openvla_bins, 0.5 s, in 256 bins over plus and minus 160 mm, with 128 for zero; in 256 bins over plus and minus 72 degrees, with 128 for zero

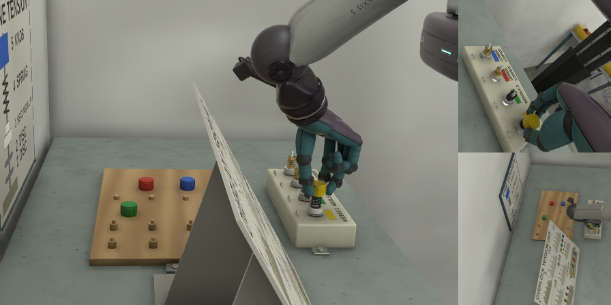R 133 50 1009, -5 95 31, 78 -15 61, 19, tips 14 29 125, 24 62 126, 6 63 126, -10 40 66, -22 39 59. Base. Camera 423, 5 -95 -30

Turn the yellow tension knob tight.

127 128 128 122 229 160 2 130 144 122 127 120 125 127 121 124 128 128 124 129 128 125 128 128 128
